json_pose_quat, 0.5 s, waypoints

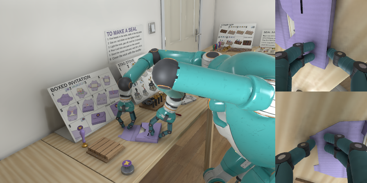R 555 -185 19, 6 0 -100, -96 28 -5, 15, tips 0 -19 147, 12 13 147, -12 13 147. L 407 -65 29, 40 -11 -91, -88 25 -41, 22, tips 0 19 145, 12 -20 146, -12 -19 145. Base. Camera 503 808 607, -2 -93 -37, -100 5 -7
{"right": {"position": [0.555, -0.185, 0.019], "rotation": [0.021, -0.599, 0.800, -0.018], "gripper": 0.015, "thumb": [0.000, -0.019, 0.147], "index": [0.012, 0.013, 0.147], "middle": [-0.012, 0.013, 0.147]}, "left": {"position": [0.407, -0.065, 0.029], "rotation": [0.129, -0.589, 0.780, -0.167], "gripper": 0.022, "thumb": [0.000, 0.019, 0.145], "index": [0.012, -0.020, 0.146], "middle": [-0.012, -0.019, 0.145]}, "base": [0.000, 0.000, 0.000]}

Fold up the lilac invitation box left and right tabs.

{"right": {"position": [0.553, -0.184, 0.022], "rotation": [0.024, -0.599, 0.800, -0.020], "gripper": 0.000, "thumb": [0.000, -0.006, 0.142]}, "left": {"position": [0.407, -0.064, 0.023], "rotation": [0.124, -0.590, 0.782, -0.161], "gripper": 0.007, "thumb": [0.000, 0.015, 0.144], "index": [0.012, -0.015, 0.145], "middle": [-0.012, -0.016, 0.145]}}
